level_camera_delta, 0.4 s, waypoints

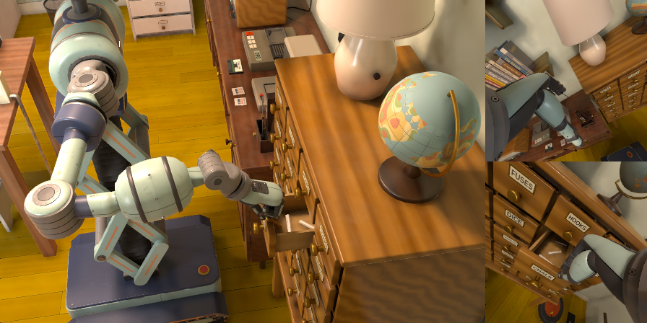R 33 912 723, 6 100 1, 99 -6 16, 0, tips 18 38 125, 18 53 126, 6 45 63, -10 43 55. L -99 558 1187, 0 100 0, -98 0 -20, 96, tips 15 12 123, 21 -106 124, 4 -106 125, -13 -107 122. Camera 1994, -2 71 70, 100 3 0

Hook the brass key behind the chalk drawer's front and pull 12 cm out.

R492505497499500502500t503518493i501481492m500500500r500500500 L500500499500500500500
